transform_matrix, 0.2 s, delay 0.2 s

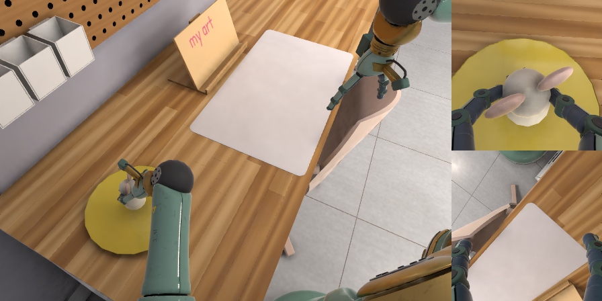R 358 8 287, 0 0 -100, 0 100 0, 83, tips 0 -50 96, 0 49 97. L 424 421 91, 50 49 -71, 70 -71 0, 30, tips 0 20 96, 0 -21 96. Camera 73 347 627, 57 -21 -79, -31 -95 3
right matrix: -1.000 -0.001 -0.002 0.358 -0.001 1.000 -0.002 0.008 0.002 -0.002 -1.000 0.287; gripper: 0.083; thumb: 0.000 -0.050 0.096; index: 0.000 0.049 0.097
left matrix: 0.505 0.702 0.502 0.424 0.498 -0.712 0.495 0.421 0.705 0.000 -0.709 0.091; gripper: 0.030; thumb: 0.000 0.020 0.096; index: 0.000 -0.021 0.096

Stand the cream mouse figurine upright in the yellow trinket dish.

right matrix: -1.000 -0.001 -0.001 0.358 -0.001 1.000 -0.001 0.008 0.001 -0.001 -1.000 0.287
left matrix: 0.498 0.713 0.493 0.424 0.501 -0.701 0.508 0.426 0.708 -0.006 -0.706 0.080; gripper: 0.016; thumb: 0.000 0.006 0.091; index: 0.000 0.001 0.089
